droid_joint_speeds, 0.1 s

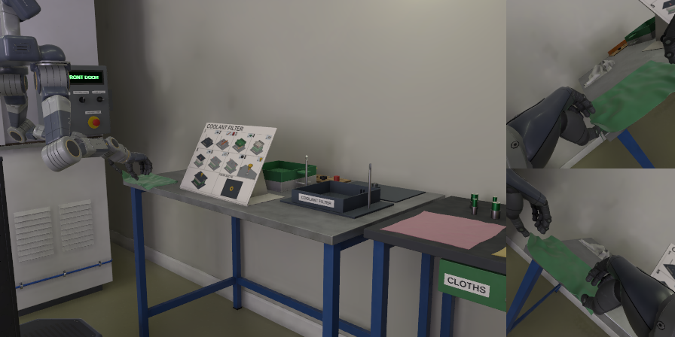R joints 103 37 -134 110 -7 -25 42, 442 -138 913, 38 19 -90, 88 23 42, 25, tips 15 27 124, 21 67 125, 4 67 125, -13 67 121, -27 69 110. L joints 63 44 -122 102 -25 -43 82, 484 73 910, 40 -18 -90, -88 19 -43, 25, tips 15 -27 125, 21 -67 125, 4 -67 125, -13 -67 121, -27 -69 110. Torso joints 682. Base. Camera -556 -1864 1270, 68 71 -17, 72 -70 -1

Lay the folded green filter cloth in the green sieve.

[-0.16, 0.40, 0.06, 0.42, -0.03, -0.24, 0.37, 0.74, 0.000, 0.000, 0.000, 0.000, 0.000, 0.000, 0.000, 0.000, 0.000, 0.000, 0.000, 0.000, 0.000, 0.000, 0.000, 0.16, 0.17, -0.12, 0.39, 0.14, -0.20, -0.08, 0.74, 0.000, 0.000, 0.000, 0.000, 0.000, 0.000, 0.000, 0.000, 0.000, 0.000, 0.000, 0.000, 0.000, 0.000, 0.000, -0.003, 0.000, 0.000, 0.00]
